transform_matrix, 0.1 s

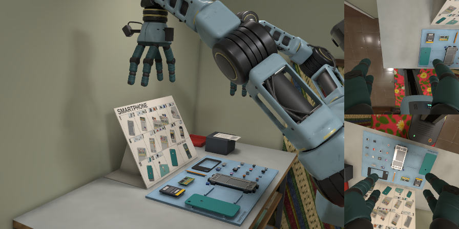R 420 -233 355, 0 0 -100, -26 97 0, 88, tips 19 -51 131, 19 52 132, -19 52 132, -19 -52 132. L 522 153 410, 0 0 -100, 0 -100 0, 112, tips 19 66 131, 19 -66 131, -19 -66 131, -19 66 131. Base. Camera 80 869 497, 46 -86 -21, -88 -48 5
right matrix: -0.966 -0.258 -0.004 0.420 -0.258 0.966 -0.001 -0.233 0.004 0.000 -1.000 0.355; gripper: 0.088; thumb: 0.019 -0.051 0.131; index: 0.019 0.052 0.132; middle: -0.019 0.052 0.132; ring: -0.019 -0.052 0.132
left matrix: 1.000 0.000 -0.002 0.522 0.000 -1.000 0.000 0.153 -0.002 0.000 -1.000 0.410; gripper: 0.112; thumb: 0.019 0.066 0.131; index: 0.019 -0.066 0.131; middle: -0.019 -0.066 0.131; ring: -0.019 0.066 0.131
base: 0.000 0.000 0.000

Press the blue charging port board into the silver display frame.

right matrix: -0.798 -0.603 -0.005 0.434 -0.603 0.798 -0.001 -0.257 0.005 0.002 -1.000 0.285; gripper: 0.078; thumb: 0.019 -0.047 0.132; index: 0.019 0.046 0.132; middle: -0.019 0.046 0.132; ring: -0.019 -0.046 0.132
left matrix: 1.000 0.000 -0.001 0.522 0.000 -1.000 0.001 0.152 -0.001 -0.001 -1.000 0.410
